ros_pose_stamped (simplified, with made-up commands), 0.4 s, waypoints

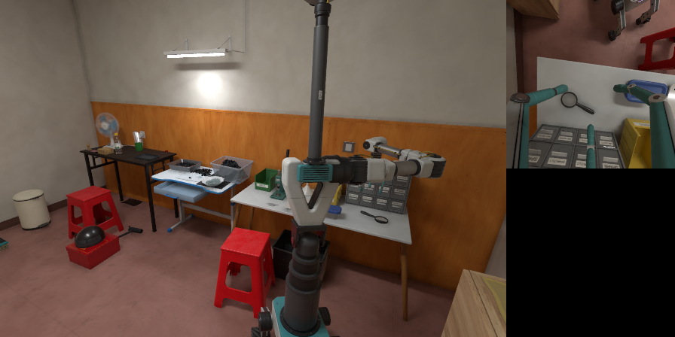R 461 -555 308, 0 0 -100, 83 56 0, 104, tips 0 -58 200, 51 29 199, -51 29 200. Base. Camera -930 342 933, 94 -11 -32, -11 -99 1
pose: {position: {x: 0.4608, y: -0.5547, z: 0.3084}, orientation: {x: -0.467, y: -0.884, z: 0.001, w: 0.001}}
gripper: {position: 0.1042}
thumb: {thumb_x: 0.0000, thumb_y: -0.0585, thumb_z: 0.1999}
index: {index_x: 0.0506, index_y: 0.0294, index_z: 0.1995}
middle: {middle_x: -0.0506, middle_y: 0.0292, middle_z: 0.1996}
base: {forward: 0.0000, left: 0.0000, turn_left: 0.000}

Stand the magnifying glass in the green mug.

pose: {position: {x: 0.4609, y: -0.5540, z: 0.3089}, orientation: {x: -0.467, y: -0.884, z: 0.002, w: 0.001}}
gripper: {position: 0.1043}
thumb: {thumb_x: 0.0000, thumb_y: -0.0587, thumb_z: 0.1998}
index: {index_x: 0.0508, index_y: 0.0296, index_z: 0.1995}
middle: {middle_x: -0.0508, middle_y: 0.0287, middle_z: 0.1995}
base: {forward: 0.0014, left: -0.0655, turn_left: 0.001}
